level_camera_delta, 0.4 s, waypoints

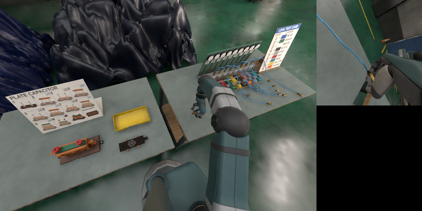R 248 675 323, -41 91 -7, 37 10 -92, 2, tips 18 36 105, 18 60 106, 6 45 62. Base. Head 70 60. Camera 1565, 0 87 50, 100 0 0

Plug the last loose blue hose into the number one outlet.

R499500499500500500498t500508497i502492496m500500501 B500500500
